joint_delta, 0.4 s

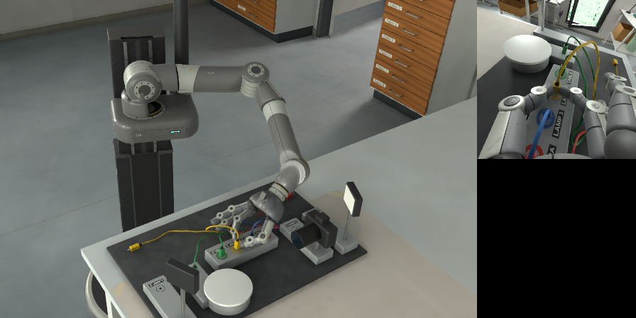R joints -90 89 -67 90 -142 -63 15, 580 228 79, 44 -74 -51, -81 -57 13, 6, tips 0 -17 175, 30 94 177, 0 12 177, -30 95 176. Torso joints 890. Base. Camera 1839 -154 1285, -79 23 -57, 25 97 4

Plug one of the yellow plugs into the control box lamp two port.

R507509507496504508499494t500535480i500499500m500449463r500499500 T499 B500500500
